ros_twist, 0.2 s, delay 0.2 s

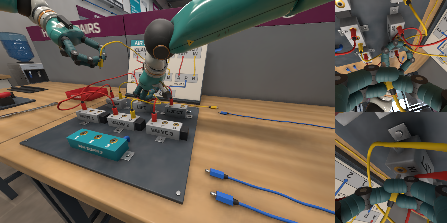R 628 75 923, 66 26 -70, -61 74 -29, 0, tips 0 -9 130, 12 0 128, -12 13 131. L 594 214 1043, -3 -75 -66, 90 -31 31, 0, tips 0 10 130, 12 0 128, -12 -12 131. Base. Head 0 26. Camera 200 0 1057, 90 0 -43, 0 -100 0

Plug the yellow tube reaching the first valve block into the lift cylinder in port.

right_twist: {linear: {x: -0.008, y: -0.006, z: -0.017}, angular: {x: 0.00, y: 0.00, z: 0.00}}
right_gripper: {position: 0.000}
right_thumb: {thumb_x: 0.000, thumb_y: 0.000, thumb_z: 0.000}
right_index: {index_x: 0.000, index_y: 0.000, index_z: 0.000}
right_middle: {middle_x: 0.000, middle_y: 0.000, middle_z: 0.000}
left_twist: {linear: {x: 0.000, y: 0.000, z: 0.000}, angular: {x: 0.00, y: 0.00, z: 0.00}}
left_gripper: {position: 0.000}
left_thumb: {thumb_x: 0.000, thumb_y: 0.000, thumb_z: 0.000}
left_index: {index_x: 0.000, index_y: 0.000, index_z: 0.000}
left_middle: {middle_x: 0.000, middle_y: 0.000, middle_z: 0.000}
cmd_vel: {linear: {x: 0.000, y: 0.000}, angular: {z: 0.00}}
head: {pan: 0.00, tilt: 0.00}
